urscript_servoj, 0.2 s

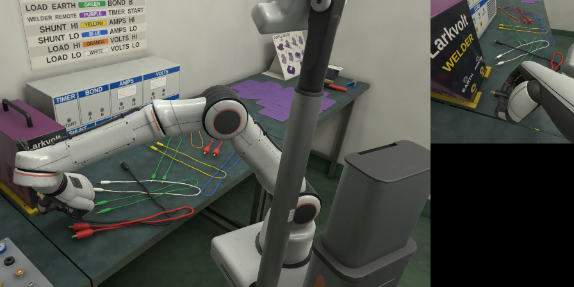R joints -75 34 78 -62 94 141, 378 581 43, 38 36 -85, 32 -92 -25, 5, tips 25 47 154, 26 82 157, 9 64 88, -14 62 79, -32 60 72. Torso joints 370. Base. Camera -485 591 717, 75 -44 -49, -47 -88 8
servoj([-1.3112, 0.5980, 1.3625, -1.0785, 1.6412, 2.4551])
rq_move(246)
set_thumb([0.025, 0.047, 0.154])
set_index([0.026, 0.082, 0.157])
set_middle([0.009, 0.064, 0.088])
set_ring([-0.014, 0.062, 0.079])
set_little([-0.032, 0.060, 0.072])
set_torso([0.370])
set_base([0.000, 0.000, 0.0000])

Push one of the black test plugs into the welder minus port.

servoj([-1.2932, 0.6249, 1.3181, -1.0834, 1.6492, 2.4281])
rq_move(255)
set_thumb([0.027, 0.059, 0.150])
set_index([0.027, 0.071, 0.151])
set_little([-0.031, 0.060, 0.072])
set_base([0.000, 0.000, 0.0004])
